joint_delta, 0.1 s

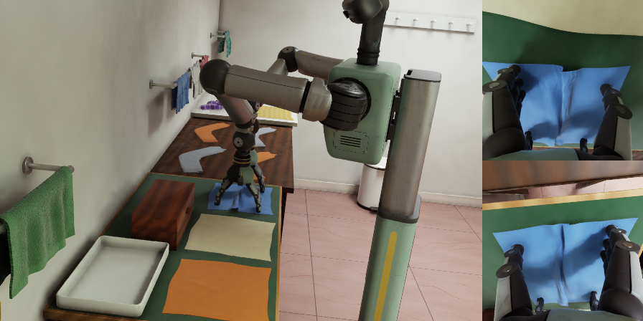R joints 98 28 -125 110 -58 -4 -28, 456 -147 18, 0 1 -100, -96 -27 0, 126, tips 0 -75 145, 23 73 146, 0 74 147, -23 73 147. L joints 99 8 -125 109 -55 -3 24, 411 27 17, 0 0 -100, 96 28 0, 126, tips 0 73 145, 23 -71 146, 0 -72 147, -23 -72 147. Torso joints 740. Base. Camera -126 1535 733, 32 -89 -33, -93 -36 8

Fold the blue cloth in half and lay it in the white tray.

R502501502500499501500500t500501500i500500500m500500500r500499500 L502500502500498502500500t500501500i500499500m500500500r500500500 B500500500
